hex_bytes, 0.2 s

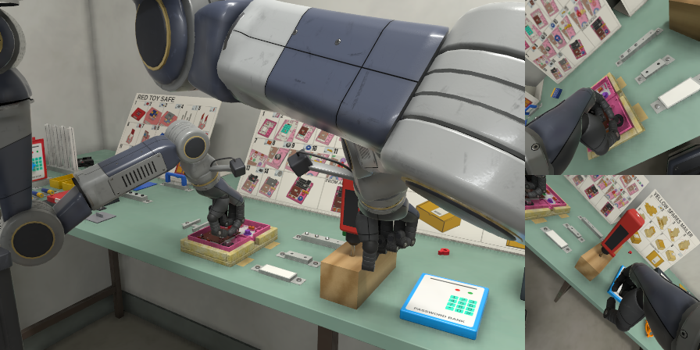R 161 312 623, 0 100 0, 41 0 91, 4, tips 18 33 106, 18 61 108, 6 44 74, -10 40 66, -21 39 59. L -80 386 904, -7 99 -11, -56 -13 -82, 0, tips 18 -37 106, 19 -56 108, 7 -44 74, -10 -40 66, -21 -39 60. Base. Camera 428, 0 27 96, 100 1 0

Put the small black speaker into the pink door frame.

800800800800800800F3F80080080080080080080080080080080080080080080080680382E7D47F57FEFFF800800800800800800800800800800800800800800800800800800
